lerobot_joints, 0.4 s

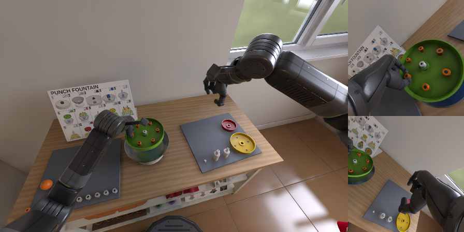R joints 80 45 -62 113 65 -85 43, 476 -139 1131, 0 1 -100, 94 34 0, 25, tips 16 19 106, 16 75 108, 6 44 75, -10 41 66, -21 39 59. L joints 23 25 -24 116 12 -94 36, 467 198 930, 0 0 -100, -99 -12 0, 4, tips 16 -34 124, 15 -61 125, 7 -45 63, -10 -43 56, -22 -42 51. Torso joints 366. Base. Head 0 46. Camera 74 0 1459, 69 0 -72, 0 -100 0
{"right_j1.pos": 80.2, "right_j2.pos": 44.7, "right_j3.pos": -62.1, "right_j4.pos": 113.4, "right_j5.pos": 65.2, "right_j6.pos": -85.0, "right_j7.pos": 43.2, "right_grip.pos": 26, "right_thumb_x.pos": 16.5, "right_thumb_y.pos": 19.4, "right_thumb_z.pos": 106.1, "right_index_x.pos": 16.3, "right_index_y.pos": 74.7, "right_index_z.pos": 107.5, "right_middle_x.pos": 6.3, "right_middle_y.pos": 43.5, "right_middle_z.pos": 74.8, "right_ring_x.pos": -9.7, "right_ring_y.pos": 40.6, "right_ring_z.pos": 65.7, "right_little_x.pos": -21.4, "right_little_y.pos": 38.9, "right_little_z.pos": 59.4, "left_j1.pos": 23.0, "left_j2.pos": 24.7, "left_j3.pos": -24.3, "left_j4.pos": 115.5, "left_j5.pos": 12.2, "left_j6.pos": -93.9, "left_j7.pos": 36.4, "left_grip.pos": 4, "left_thumb_x.pos": 15.5, "left_thumb_y.pos": -34.1, "left_thumb_z.pos": 124.2, "left_index_x.pos": 15.4, "left_index_y.pos": -60.9, "left_index_z.pos": 125.3, "left_middle_x.pos": 6.7, "left_middle_y.pos": -44.8, "left_middle_z.pos": 62.6, "left_ring_x.pos": -9.8, "left_ring_y.pos": -43.2, "left_ring_z.pos": 55.8, "left_little_x.pos": -22.1, "left_little_y.pos": -41.8, "left_little_z.pos": 50.9, "t1.pos": 365.8, "forward.pos": 0.0, "left.pos": 0.0, "turn_left.pos": 0.0, "pan.pos": 0.0, "tilt.pos": 45.8}

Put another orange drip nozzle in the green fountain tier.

{"right_j1.pos": 80.2, "right_j2.pos": 44.7, "right_j3.pos": -62.1, "right_j4.pos": 113.4, "right_j5.pos": 65.2, "right_j6.pos": -84.9, "right_j7.pos": 43.2, "right_grip.pos": 26, "right_thumb_x.pos": 16.5, "right_thumb_y.pos": 19.4, "right_thumb_z.pos": 106.1, "right_index_x.pos": 16.1, "right_index_y.pos": 74.7, "right_index_z.pos": 107.6, "right_middle_x.pos": 6.3, "right_middle_y.pos": 43.2, "right_middle_z.pos": 74.7, "right_ring_x.pos": -9.7, "right_ring_y.pos": 40.6, "right_ring_z.pos": 65.5, "right_little_x.pos": -21.2, "right_little_y.pos": 38.9, "right_little_z.pos": 59.4, "left_j1.pos": 22.4, "left_j2.pos": 24.8, "left_j3.pos": -24.3, "left_j4.pos": 115.2, "left_j5.pos": 11.8, "left_j6.pos": -92.8, "left_j7.pos": 36.5, "left_grip.pos": 0, "left_thumb_x.pos": 16.9, "left_thumb_y.pos": -43.3, "left_thumb_z.pos": 121.4, "left_index_x.pos": 17.3, "left_index_y.pos": -52.4, "left_index_z.pos": 123.1, "left_middle_x.pos": 6.7, "left_middle_y.pos": -44.8, "left_middle_z.pos": 62.6, "left_ring_x.pos": -9.9, "left_ring_y.pos": -42.5, "left_ring_z.pos": 55.4, "left_little_x.pos": -21.5, "left_little_y.pos": -41.0, "left_little_z.pos": 51.5, "t1.pos": 365.8, "forward.pos": 0.0, "left.pos": 0.0, "turn_left.pos": 0.0, "pan.pos": 0.0, "tilt.pos": 45.8}
